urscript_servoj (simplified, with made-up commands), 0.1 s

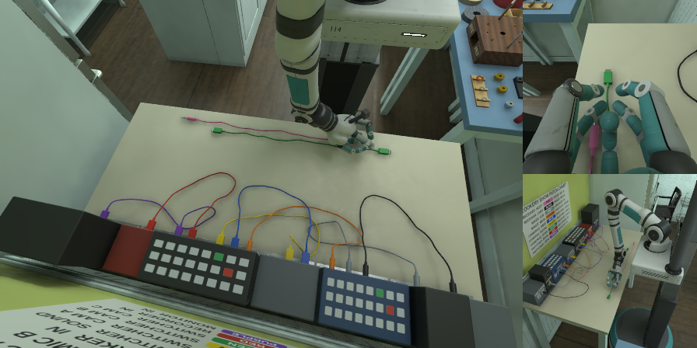R joints 21 67 130 -99 -50 123, 296 114 43, -2 82 -58, 59 -46 -66, 25, tips 0 -28 146, 27 -9 147, 8 10 146, 12 -17 93, -12 -4 147. Torso joints 856. Base. Camera 762 -85 735, -39 -15 -91, -21 97 -7
servoj([0.3686, 1.1687, 2.2776, -1.7298, -0.8753, 2.1458])
rq_move(215)
set_thumb([0.000, -0.028, 0.146])
set_index([0.027, -0.009, 0.147])
set_middle([0.008, 0.010, 0.146])
set_ring([0.012, -0.017, 0.093])
set_little([-0.012, -0.004, 0.147])
set_torso([0.856])
set_base([0.000, 0.000, 0.0000])

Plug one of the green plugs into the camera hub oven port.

servoj([0.3460, 1.1664, 2.2885, -1.6915, -0.8713, 2.1240])
rq_move(214)
set_thumb([0.000, -0.028, 0.147])
set_index([0.027, -0.009, 0.146])
set_little([-0.011, -0.003, 0.146])
set_base([0.000, 0.000, 0.0001])
